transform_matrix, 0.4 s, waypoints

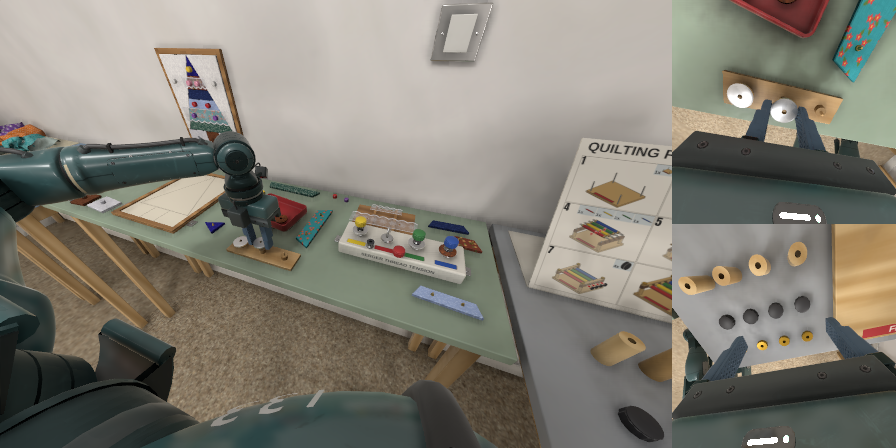R 314 -475 142, 0 0 -100, 0 -100 0, 110. L 399 326 45, 0 0 -100, 1 -100 0, 35. Base. Head 21 40. Camera 109 30 405, 72 27 -64, 35 -94 0
right matrix: 1.000 -0.001 0.001 0.314 -0.001 -1.000 -0.001 -0.475 0.001 0.001 -1.000 0.142; gripper: 0.110
left matrix: 1.000 0.010 0.002 0.399 0.010 -1.000 0.001 0.326 0.002 -0.001 -1.000 0.045; gripper: 0.035
base: 0.000 0.000 0.000
head: 0.359 0.690

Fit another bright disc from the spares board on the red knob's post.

right matrix: 1.000 -0.001 0.001 0.314 -0.001 -1.000 0.000 -0.475 0.001 0.000 -1.000 0.141
left matrix: 1.000 0.009 0.002 0.423 0.009 -1.000 0.001 0.267 0.002 -0.001 -1.000 0.081; gripper: 0.025
